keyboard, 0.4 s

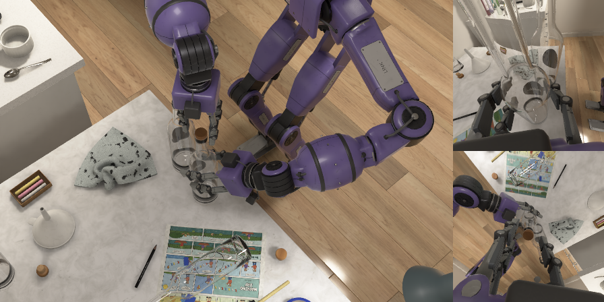R -68 1157 768, 0 100 0, -99 0 14, 52. L -77 1383 787, -76 50 41, 48 0 88, 72. Camera 1526, -1 86 52, 100 1 0

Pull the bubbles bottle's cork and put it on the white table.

R> a1 f7 w1 x8 L> x9
